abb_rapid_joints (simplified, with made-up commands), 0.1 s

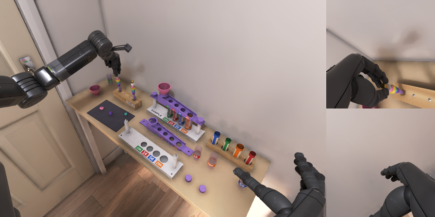R joints 0 32 3 131 -147 40 -105, 470 -214 336, 58 76 -29, 81 -53 24, 96, tips 15 -12 123, 21 106 124, 4 106 125, -13 107 122, -28 104 102. L joints 32 43 -9 81 16 -84 48, 521 532 162, -1 0 -100, -63 -77 0, 6, tips 15 -34 124, 24 -55 126, 6 -55 125, -10 -40 66, -21 -39 60. Torso joints 388. Base. Camera 189 -222 659, 47 56 -68, 77 -64 2
T_ROB_R: MoveAbsJ [0.0,31.9,3.5,130.6,-147.4,40.4,-105.2], v10, fine, tool0;
T_ROB_R: g_MoveTo 96.0;
T_ROB_R: Set_thumb [14.9,-12.0,123.1];
T_ROB_R: Set_index [21.1,105.7,124.2];
T_ROB_R: Set_middle [3.9,106.3,125.3];
T_ROB_R: Set_ring [-12.5,106.7,121.6];
T_ROB_R: Set_little [-28.1,104.4,102.2];
T_ROB_L: MoveAbsJ [31.7,43.5,-9.2,80.5,16.2,-84.2,47.5], v10, fine, tool0;
T_ROB_L: g_MoveTo 6.1;
T_ROB_L: Set_thumb [15.3,-34.3,124.4];
T_ROB_L: Set_index [24.1,-55.5,125.7];
T_ROB_L: Set_middle [6.4,-55.4,125.1];
T_ROB_L: Set_ring [-9.6,-39.8,66.1];
T_ROB_L: Set_little [-21.3,-38.8,59.7];
Set_torso [388.1];
Set_base [0.0,0.0,0.0];

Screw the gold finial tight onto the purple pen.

T_ROB_L: MoveAbsJ [27.5,49.6,-6.8,80.1,36.2,-71.3,20.2], v300, fine, tool0;
T_ROB_L: g_MoveTo 0.0;
T_ROB_L: Set_thumb [16.3,-47.3,120.4];
T_ROB_L: Set_index [23.2,-52.5,123.7];
T_ROB_L: Set_middle [6.4,-53.4,123.1];
T_ROB_L: Set_ring [-9.6,-39.8,63.1];
T_ROB_L: Set_little [-20.3,-38.8,56.7];
